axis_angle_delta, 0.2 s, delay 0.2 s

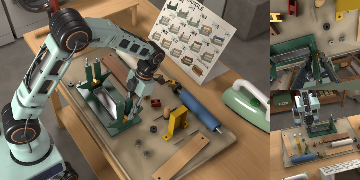R 408 -40 101, -36 1 -93, -1 -100 0, 25. Base. Camera -9 -695 1112, 37 55 -75, 83 -56 0

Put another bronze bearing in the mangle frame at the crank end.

position: 0.1 -0.1 -1.5; rotation: 0.17 -0.76 0.62 0.8; gripper: 4.1
base: 0.0 0.0 0.0
